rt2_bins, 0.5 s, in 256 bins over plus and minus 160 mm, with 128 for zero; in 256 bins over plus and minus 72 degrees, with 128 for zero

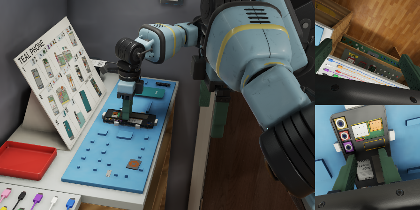R 451 -403 39, 0 1 -100, -25 -97 -1, 36. L 330 157 335, 0 0 -100, 0 100 0, 110. Base. Camera 538 923 744, -12 -88 -45, -99 10 7

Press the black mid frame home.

0 128 128 117 128 128 128 171 128 128 128 128 128 128 0 128 128 128
